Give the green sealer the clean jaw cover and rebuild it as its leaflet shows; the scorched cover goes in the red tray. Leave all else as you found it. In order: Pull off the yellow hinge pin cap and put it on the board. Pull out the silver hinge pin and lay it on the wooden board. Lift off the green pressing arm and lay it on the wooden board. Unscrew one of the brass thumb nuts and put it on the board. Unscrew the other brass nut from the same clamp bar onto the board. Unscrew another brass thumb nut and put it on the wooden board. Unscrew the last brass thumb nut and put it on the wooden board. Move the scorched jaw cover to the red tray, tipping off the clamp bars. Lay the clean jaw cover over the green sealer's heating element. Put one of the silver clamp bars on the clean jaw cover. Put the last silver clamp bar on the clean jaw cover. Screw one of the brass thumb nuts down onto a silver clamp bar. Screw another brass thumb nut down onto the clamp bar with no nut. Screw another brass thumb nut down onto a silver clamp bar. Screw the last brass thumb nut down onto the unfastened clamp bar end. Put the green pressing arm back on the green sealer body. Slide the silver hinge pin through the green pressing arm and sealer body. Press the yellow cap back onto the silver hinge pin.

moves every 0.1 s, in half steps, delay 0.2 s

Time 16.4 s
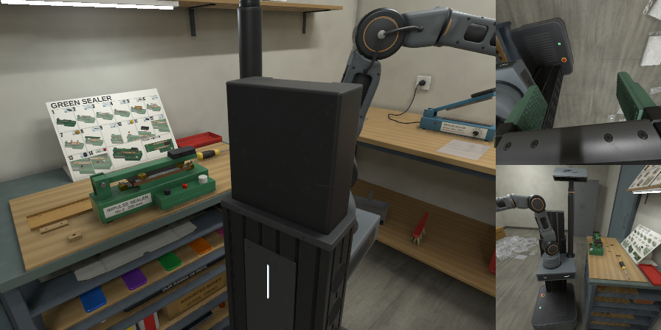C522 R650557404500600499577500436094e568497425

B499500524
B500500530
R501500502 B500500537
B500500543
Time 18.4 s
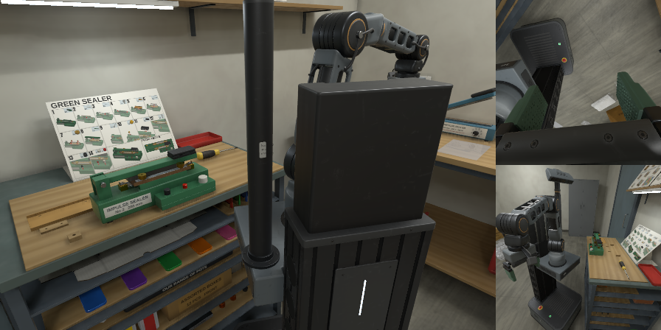C522 R620557492500600499598500520094e554497441

B500500572
B500500568
B500500564
B500500559
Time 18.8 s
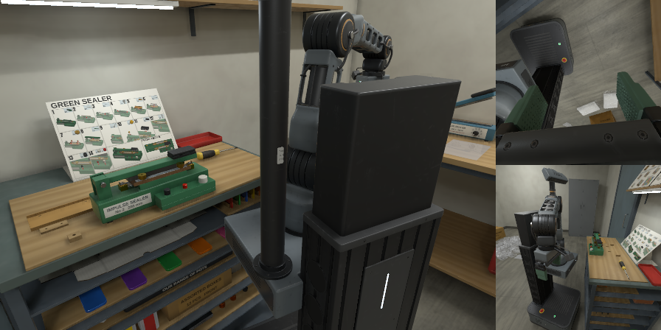C522 R601557508500600499591500542094e548497443

B500500553
R502500499 B500500547
B500500541
B500500535
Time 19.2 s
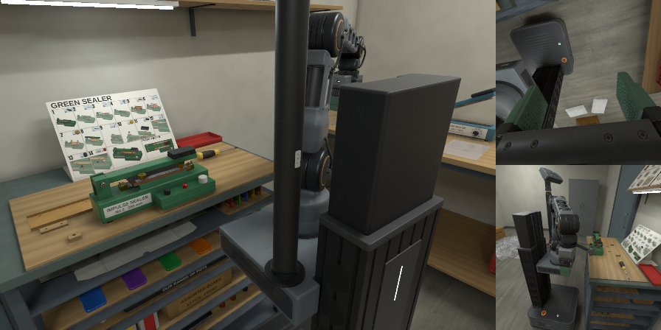C522 R584557516500600499582500558094e543497443

B500500528
B500500521
B500500513
R502500499 B500500506
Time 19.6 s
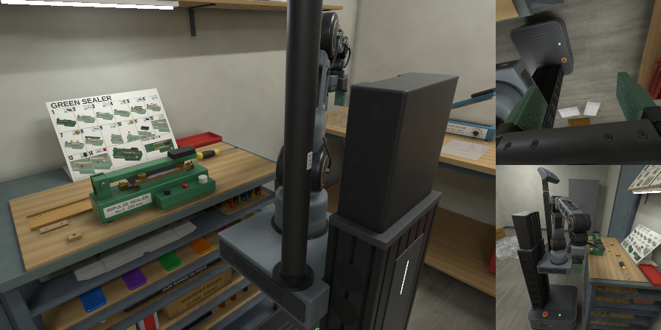C522 R574557520501600499575500566094e540497443

hold
B502500500
B503500500
B504500500
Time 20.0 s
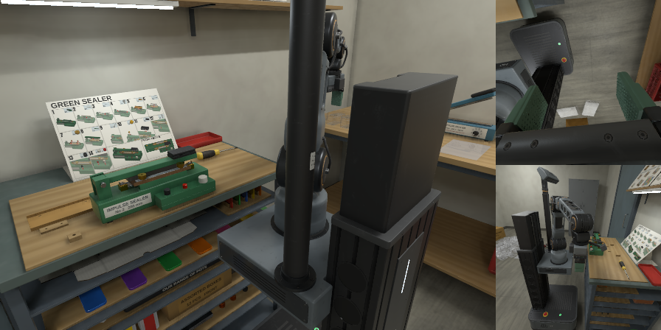C522 R572557520500600500574500567094e539497443

B505500499
B506500499
B506500500
B507500500
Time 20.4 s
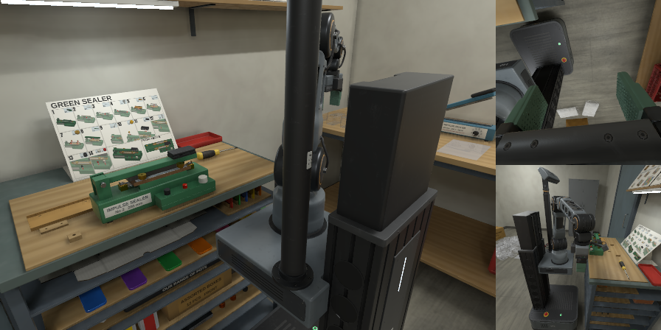C522 R571557522500600500574500567094e538497444

B509500500
B509500500
B509500500
B510500500
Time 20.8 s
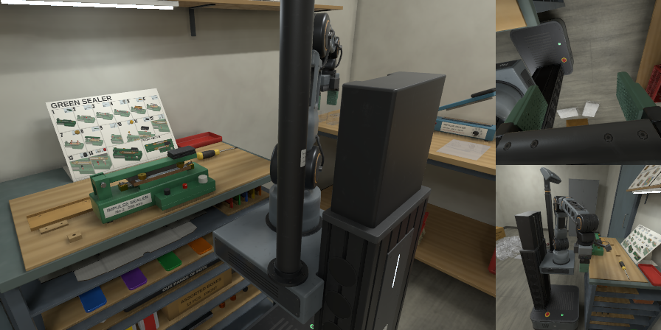C522 R568557525500600500574500567094e536497447

B511500500
B511500500
B510500500
B510500500
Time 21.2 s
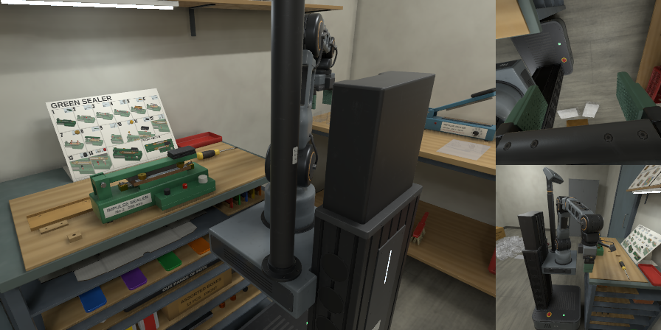C522 R565557528500600499574500567094e533497450

B510500500
B509500500
B509500500
B508500500
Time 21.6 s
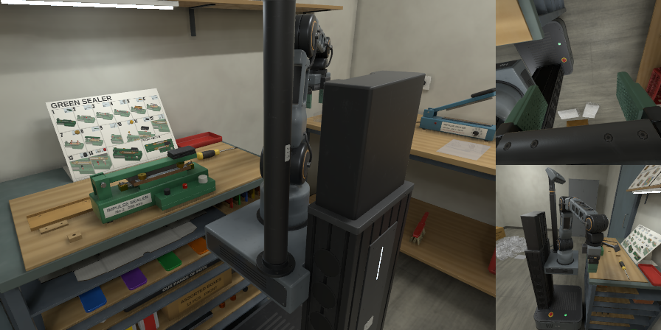C522 R563557531501600499574500567094e530497454

B507500500
B506500500
B506500500
B505500500
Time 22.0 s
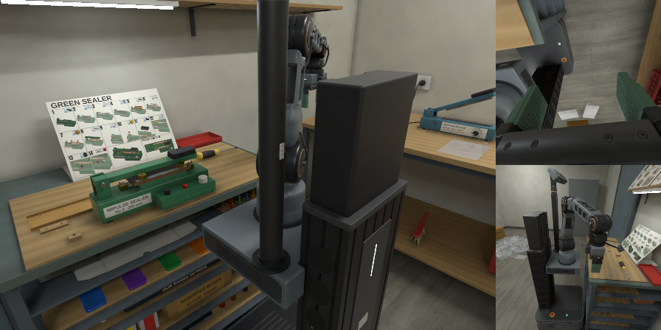C522 R560557534500600500574500567094e528497456

B503500500
B502500500
hold
hold
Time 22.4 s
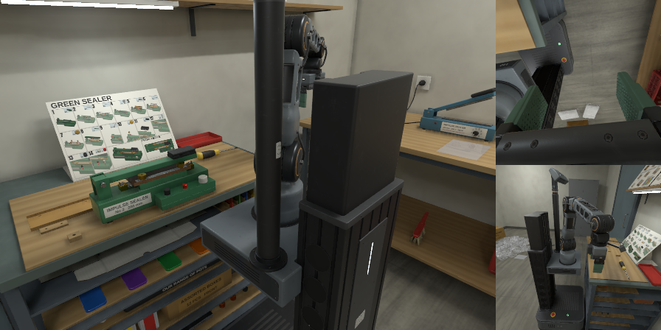C522 R559557535500600500574500567094e526497458

hold
hold
hold
hold
hold
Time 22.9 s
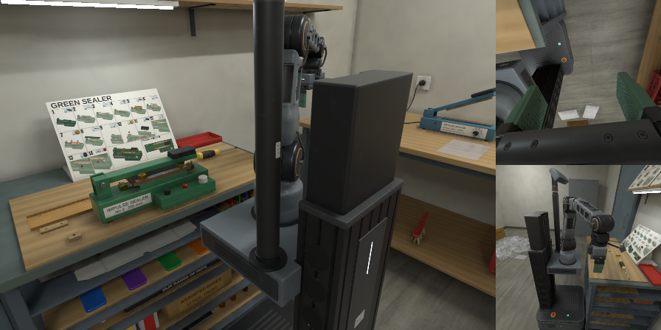C522 R559557535500600500574500567094e526497458

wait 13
R474502495
R447504491500500500497
R433502486
R429504486500500500494
R408506479
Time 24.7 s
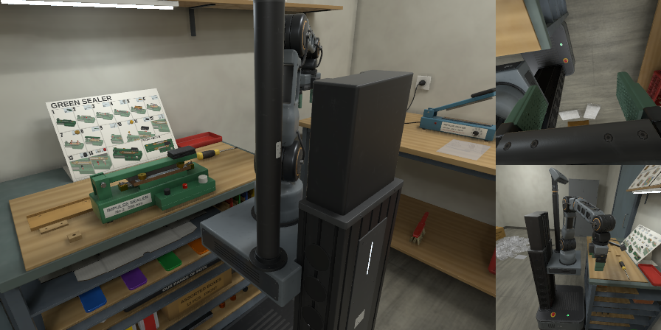C522 R553557534501600499574500567094e524496456

R390506472501502502497
R382506468
R382508466498500501496
R382508462
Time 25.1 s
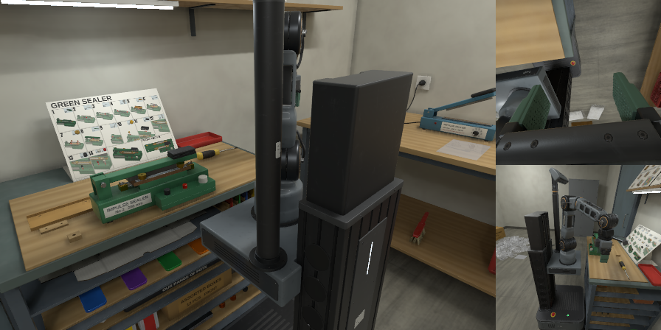C522 R533559530501600500575499566085e520495447

R384508459501500502497
R385508457
R386508453499502502497
R387508450
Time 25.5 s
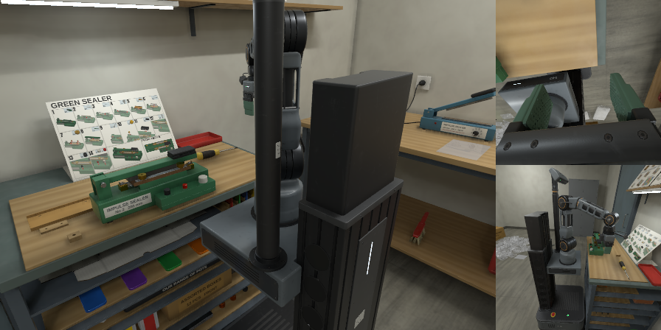C522 R507560521501600500575499566078e521495439

R388508448499500502497
R388508446
R389508443499500502497
R393506440
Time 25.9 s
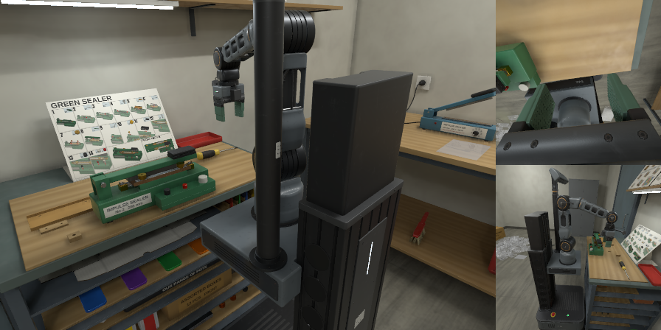C522 R482562510501600500575499566072e523495438

R394508438499502502497
R395508433
R396508431498500501496
R399508428
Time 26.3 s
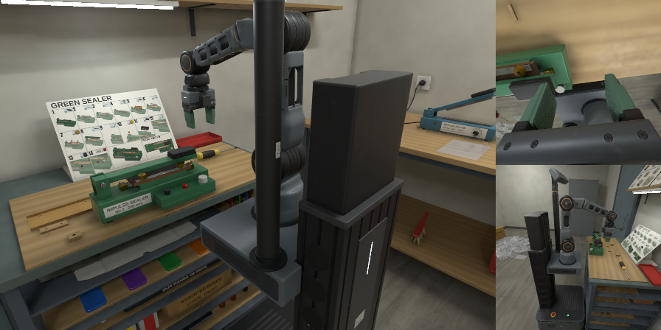C522 R458564497501600500576499565066e520495443

R401508425499500502497
R402508423
R404508422499502502497
R405508420
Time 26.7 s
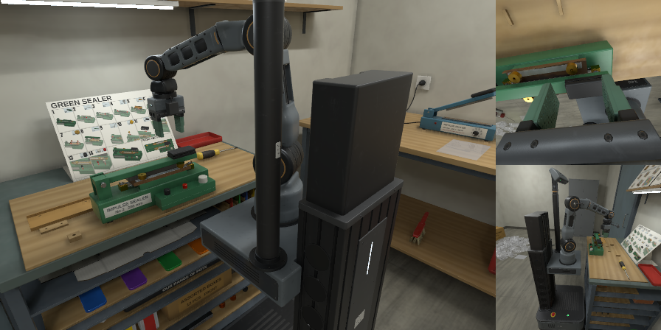C522 R436566481501600500576499565059e511496447

R408508417500500500497
R410508414
R414508415
R430508427
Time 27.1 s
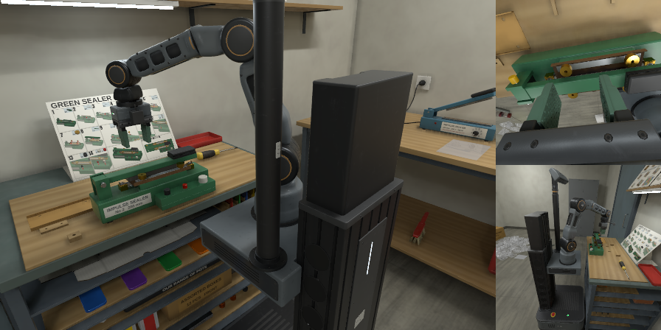C522 R416567463501600501576499565053e497499448

R444506439499502502497
R454504449499502502507
R460504456
R476504474
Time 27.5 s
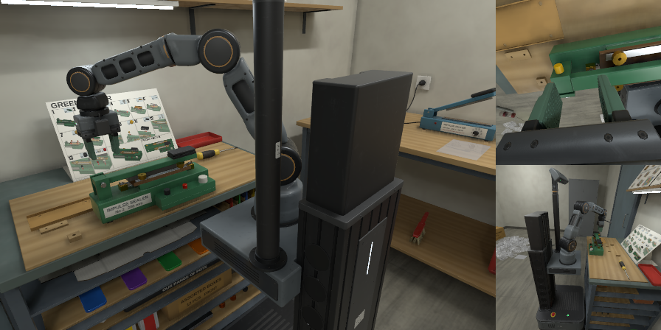C522 R400569446500600501577499564050e483504444

hold
hold
hold
hold
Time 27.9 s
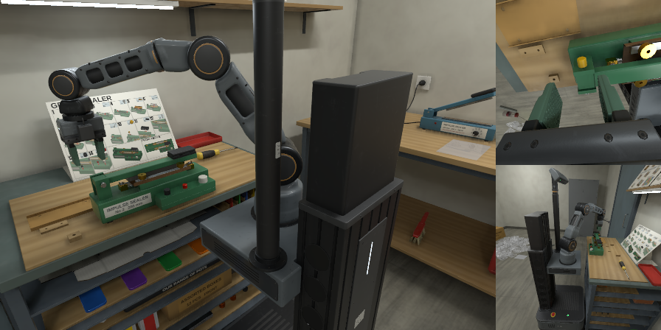C522 R395570440500600500577500564050e478507442

R495506510500500500494
R489514520500500500482
R482526532
R480536539500500500480
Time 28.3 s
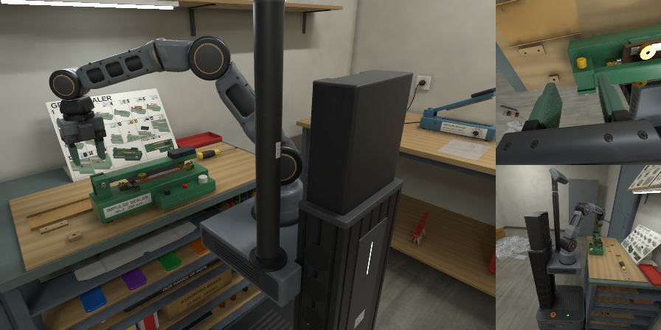C522 R394570441500600500577500564050e478507442

R489546526
R500550508
R507540494
R508528491
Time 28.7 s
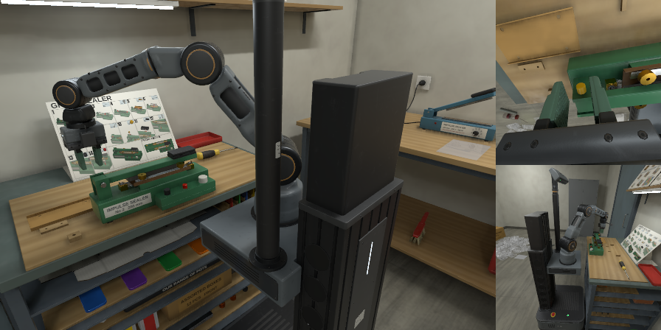C522 R391578448500600500577500564030e474510445

R505514494
hold
hold
R500498500500500500477
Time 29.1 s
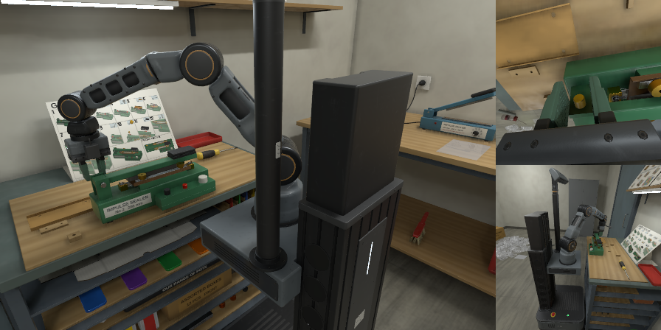C522 R392585446500600500577500564030e473510444

hold
R500500500
hold
hold
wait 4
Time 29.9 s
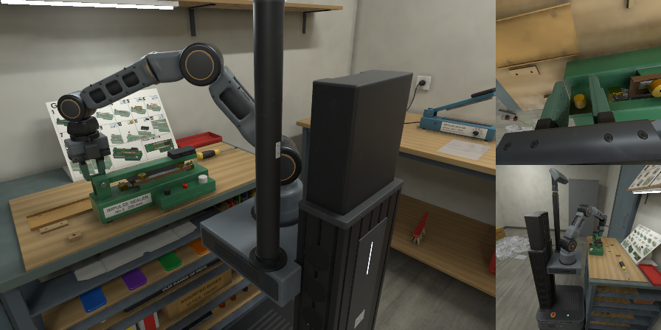C522 R392585446500600500577500564024e473510444

hold
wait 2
R497500505
R492500509
R488500514500500500500
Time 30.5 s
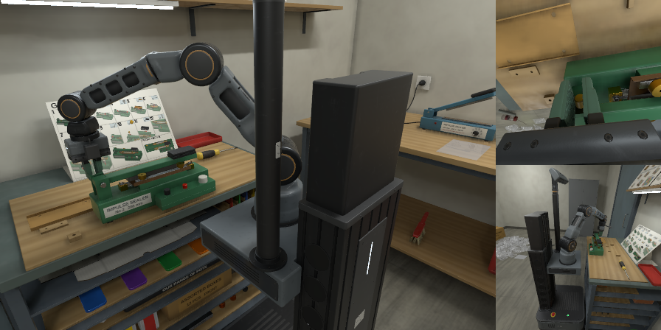C522 R392585446500600500577500564014e473510444

R486500517
R482506518
R475518522
R458530533
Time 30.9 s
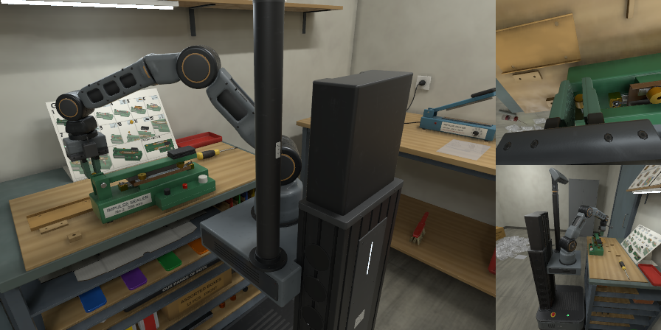C522 R389585449500600500577500564014e471512445

R443542546
R432550553
R429554557
R443560546
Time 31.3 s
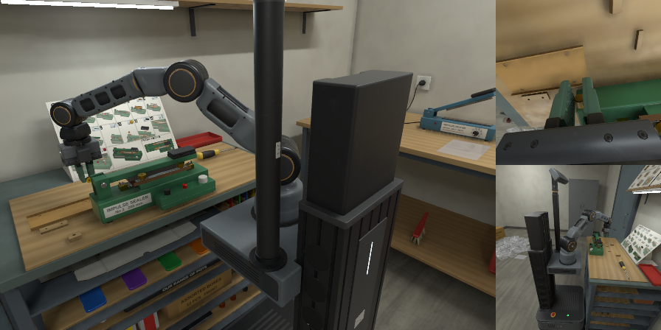C522 R379592458501600500577499564014e462520449

R459562531
R480550516
R493534506
R500516500
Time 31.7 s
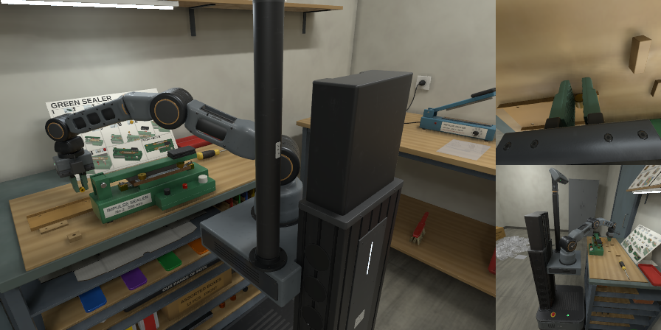C522 R368605466501600500577499564014e450539454

hold
hold
hold
R500500500
R500502500
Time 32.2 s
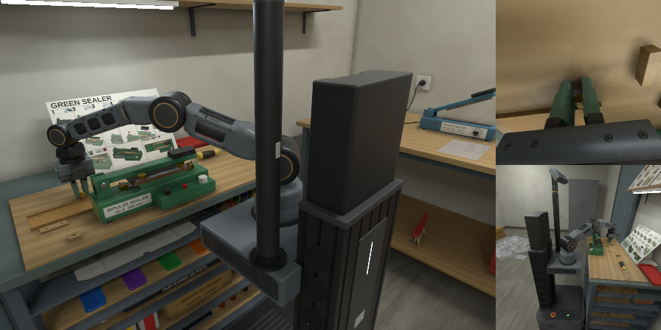C522 R367608466500600500577500564014e449541454

R500504500
R500504500
R500504500
R500506500
R500506500
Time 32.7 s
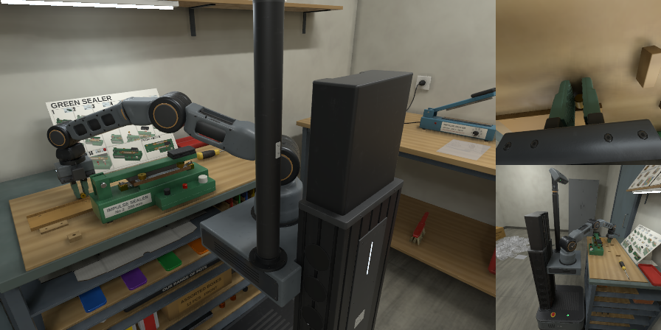C522 R367609466500600500577500564014e449541454

R500506500
R500506500
R500500500
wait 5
R500500500500500500514
hold
hold
hold
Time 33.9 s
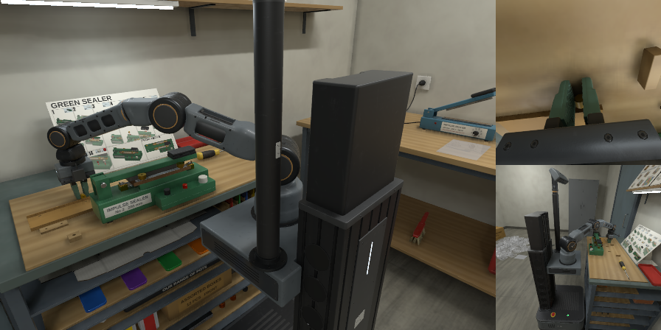C522 R367610466500600500577500564014e449542454

hold
hold
R500494500
R500480500
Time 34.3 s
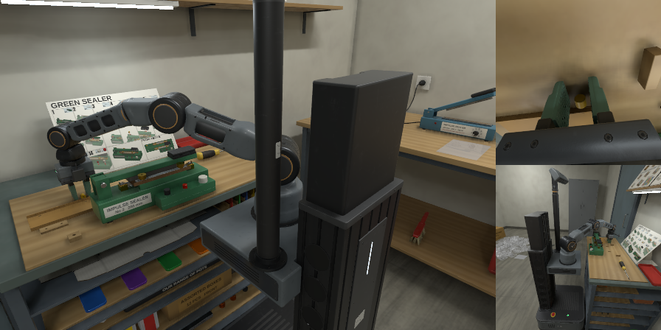C522 R367610466500600500577500564028e449542454

R502458499
R503430497
R512408490500500500505
R523396479
